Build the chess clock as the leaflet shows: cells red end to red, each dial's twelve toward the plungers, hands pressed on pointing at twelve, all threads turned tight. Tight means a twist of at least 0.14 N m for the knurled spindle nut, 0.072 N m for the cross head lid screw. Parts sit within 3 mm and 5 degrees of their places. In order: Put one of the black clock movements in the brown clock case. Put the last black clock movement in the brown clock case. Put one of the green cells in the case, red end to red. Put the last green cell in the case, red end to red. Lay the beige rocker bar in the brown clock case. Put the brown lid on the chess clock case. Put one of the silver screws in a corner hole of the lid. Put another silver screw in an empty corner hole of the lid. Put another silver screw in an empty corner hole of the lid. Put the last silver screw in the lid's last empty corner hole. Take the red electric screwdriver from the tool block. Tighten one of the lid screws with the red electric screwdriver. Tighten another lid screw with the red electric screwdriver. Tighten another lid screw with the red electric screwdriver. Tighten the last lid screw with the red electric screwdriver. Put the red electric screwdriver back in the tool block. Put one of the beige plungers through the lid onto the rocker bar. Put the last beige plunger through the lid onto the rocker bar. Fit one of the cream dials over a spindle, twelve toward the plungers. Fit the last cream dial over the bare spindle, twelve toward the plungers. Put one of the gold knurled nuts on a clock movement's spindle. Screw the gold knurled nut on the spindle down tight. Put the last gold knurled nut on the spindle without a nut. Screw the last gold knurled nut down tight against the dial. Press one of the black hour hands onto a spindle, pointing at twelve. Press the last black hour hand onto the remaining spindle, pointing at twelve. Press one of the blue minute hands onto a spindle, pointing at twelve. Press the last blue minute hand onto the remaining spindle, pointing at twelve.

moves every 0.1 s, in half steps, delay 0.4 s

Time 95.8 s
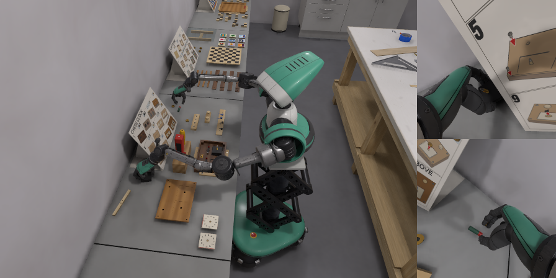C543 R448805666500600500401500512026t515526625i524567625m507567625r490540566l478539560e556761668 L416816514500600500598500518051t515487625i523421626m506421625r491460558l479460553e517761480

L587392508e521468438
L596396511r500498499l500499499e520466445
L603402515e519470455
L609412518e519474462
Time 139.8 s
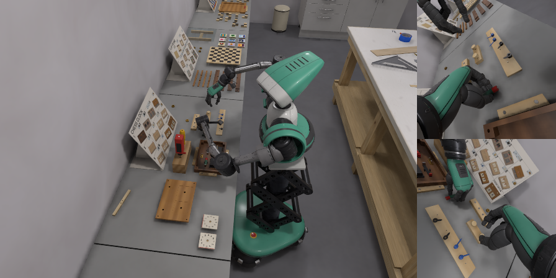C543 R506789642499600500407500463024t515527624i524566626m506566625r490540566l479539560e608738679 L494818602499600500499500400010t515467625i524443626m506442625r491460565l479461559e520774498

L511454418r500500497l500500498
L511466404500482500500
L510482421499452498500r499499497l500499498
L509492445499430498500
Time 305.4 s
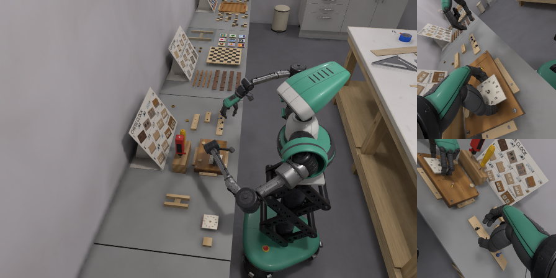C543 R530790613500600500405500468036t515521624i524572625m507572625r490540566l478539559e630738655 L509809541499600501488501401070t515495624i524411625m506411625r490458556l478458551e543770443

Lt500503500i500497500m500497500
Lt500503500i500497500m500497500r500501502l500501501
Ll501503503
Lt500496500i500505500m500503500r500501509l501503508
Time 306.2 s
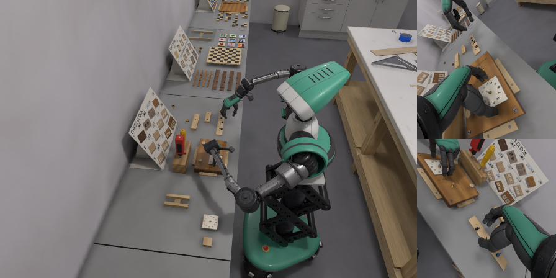C543 R530790613500600500405500468036t515521624i524572625m507572625r490540566l478539559e630738655 L509809541499600502488501401077t515499624i524407625m507407625r490460560l479461555e543770443

Lt500497500i500504500m500505500
L499502498t500502500i500500501m500501500
Lt500497500i500502500m500503499r500500499l500500499
L500500500500498500500t500499500i500501500m500502500r500501500l500499500
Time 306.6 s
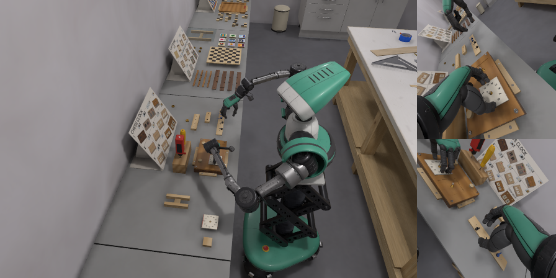C543 R530790613500600500405500468036t515521624i524572625m507572625r490540566l478539559e630738655 L509808542499600502488501401049t515485624i524422625m506420625r490460566l479461560e543770443

Lt500497500i500502500m500502500r501500500l501500500
Lt501492499i500504499m500504499r500500499l500500499
L500500500t500499500i500499500m500499500r500499500l500500501
L500504500i500498500m500499500r500500501l500500501
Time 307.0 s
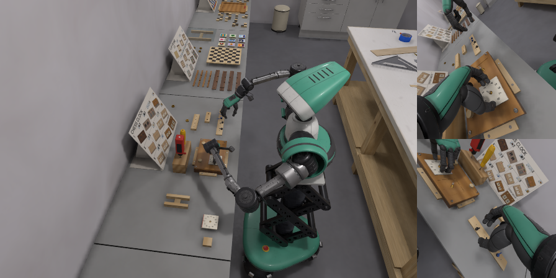C543 R530790613500600500405500468036t515521624i524572625m507572625r490540566l478539559e630738655 L509808542499600501488501401046t515484624i524424625m506423625r490460566l479461559e543770443

L500508500r500500501
L500508500
L500506500
L497506502
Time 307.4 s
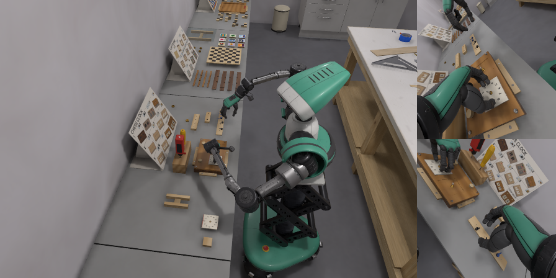C543 R530790613500600500405500468036t515521624i524572625m507572625r490540566l478539559e630738655 L509808542499600501489501401043t515482624i524424625m506424625r490460566l479461560e543770443

L496506505
L494504506
L494504506
Lt498498500
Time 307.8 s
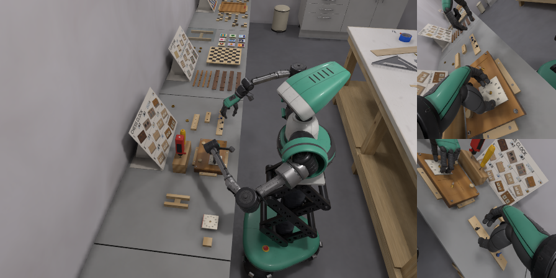C543 R530789613500600500405500468036t515521624i524572625m507572625r490540566l478539559e630738655 L509809542499600501489501401044t516483624i524423625m506424625r490460566l479461560e543770444

L500502500
L505504492t497497500
L508504490
L509504488t498498500
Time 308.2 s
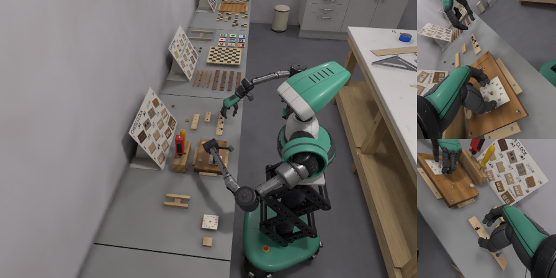C543 R530790613500600500405500468036t515521624i524572625m507572625r490540566l478539559e630738655 L508809543499600501489501401046t517485624i524423625m506424625r490460566l479461560e542770445

L508504490
L506504491t501501500
Lt502503500
L502504496t503503500
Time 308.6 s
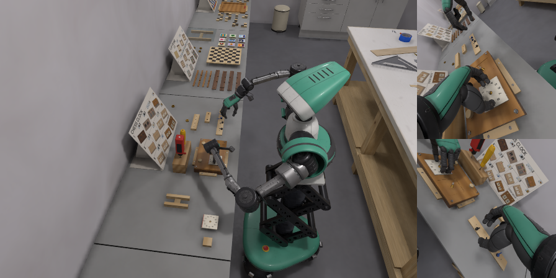C543 R530790613500600500405500468036t515521624i524572625m507572625r490540566l478539559e630738655 L510809541499600501489501401041t512480624i524423625m506424625r490460566l479461560e543770443

Lt504504501
Lt504504501
hold
L502502499
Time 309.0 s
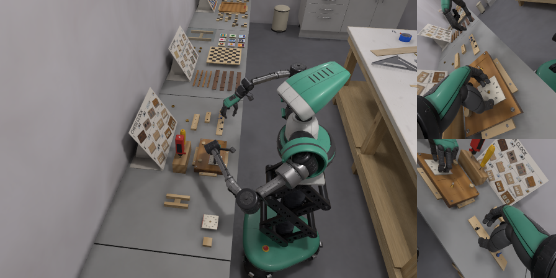C543 R530790613500600500405500468036t515521624i524572625m507572625r490540566l478539559e630738655 L510809540499600501489501401042t514481624i524423625m506424625r490460566l479461560e544770442

hold
L500496500t499500500
L500476500i500501500
L500454493t499502499i500497500m500496500
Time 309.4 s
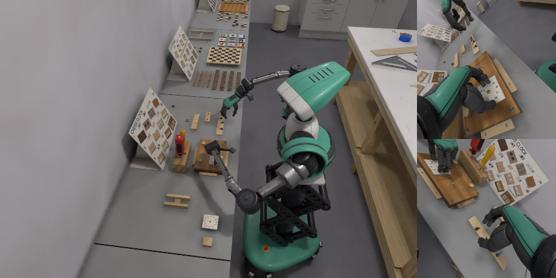C543 R530790613500600500405500468036t515521624i524572625m507572625r490540566l478539559e630738655 L510809540499600502489501401045t516484625i524423625m506424625r490460566l479461560e544770442

L499450456500490500500t499508499i500492500m500491500
L494460414500476500500t499513500i500486500m500486500
L492476380500456500500t500516500i500484500m500484500
L491490367499438498500m500489500
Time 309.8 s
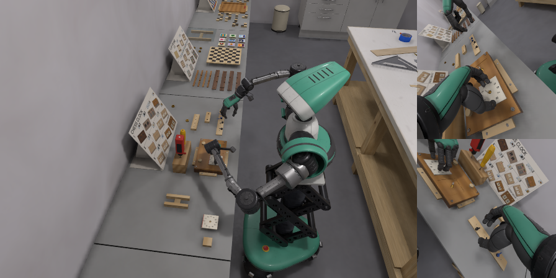C543 R530790613500600500405500468036t515521624i524572625m507572625r490540566l478539559e630738655 L510805540499600502489501401046t516484624i524423625m506423625r490460566l479461560e543769441

L492500369499426498500
L494502375499422498500t500502500
L492504380499422498500
L491506381499422498500
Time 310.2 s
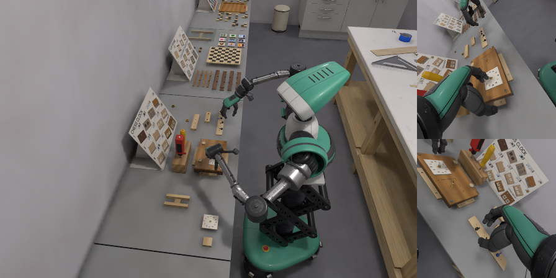C543 R530790613500600500405500468036t515521624i524572625m507572625r490540566l478539559e630738655 L508799518498600501518502402080t515500624i524405625m507405625r490460566l479461560e555764423

L491506381499422498500
L492508376499420498500
L492510371500422500500
L491512370500428500500
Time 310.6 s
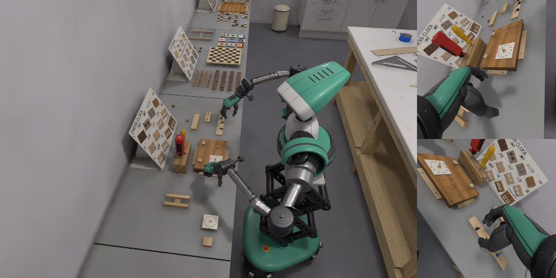C543 R530790613500600500405500468036t515521624i524572625m507572625r490540566l478539559e630738655 L507800492499600500568501426083t515502624i524404625m507404625r490460566l479461560e575753407

L491514374499446498500
L492514388499464498500e545464496
L493514413500482500500
L495510442
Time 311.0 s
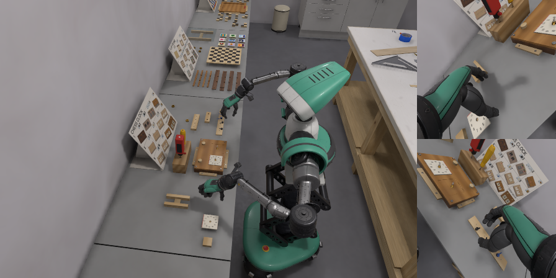C543 R530789613500600500405500468036t515521624i524572625m507572625r490540566l478539559e630738655 L505802466499600500596501472083t515502624i524404625m507404625r490460566l479461560e591739401

L498506471
hold
hold
hold
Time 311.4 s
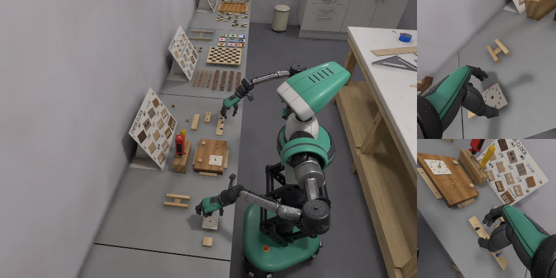C543 R530789613500600500405500468036t515521624i524572625m507572625r490540566l478539559e630738655 L503805446500600500599500489083t515502624i524404625m507404625r490460566l479461560e598733401

hold
L500514500
L499530498499500498500
L501538497
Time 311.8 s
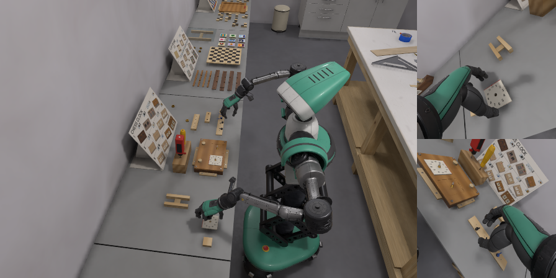C543 R530790613500600500405500468036t515521624i524572625m507572625r490540566l478539559e630738655 L503805446500600500599500488083t515502624i524404625m507404625r490460566l479461560e598733401

L501534497
L500530500
L500528500t500496500i500503500m500503500
L500518500t500494500i500509500m500509500
